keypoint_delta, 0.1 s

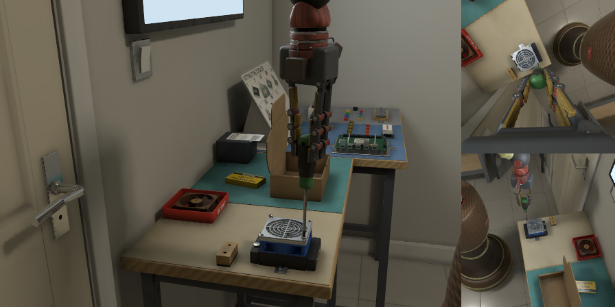R 130 253 821, 0 100 1, 77 1 -64, 31. Camera 506, -1 30 95, 100 3 0

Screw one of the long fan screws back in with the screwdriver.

R501503500525501503475501496
